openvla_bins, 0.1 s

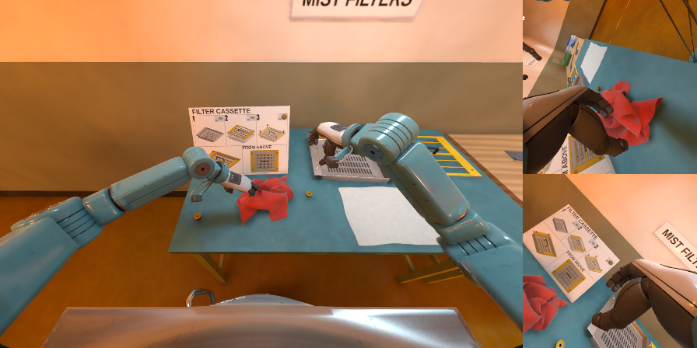R 169 -68 525, -6 43 90, -25 -88 40, 56, tips 15 11 124, 21 82 125, 4 82 125. L -74 66 633, -6 37 93, -100 -9 -3, 56, tips 15 -11 124, 21 -82 125, 4 -82 126. Base. Head 0 50. Camera 638, 0 -64 -77

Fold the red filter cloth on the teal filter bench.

128 128 128 128 128 128 150 128 128 128 128 128 128 128 128 128 130 135 123 115 129 123 148 128 128 128 128 128 128 128 128 128 128 128 128 128 128
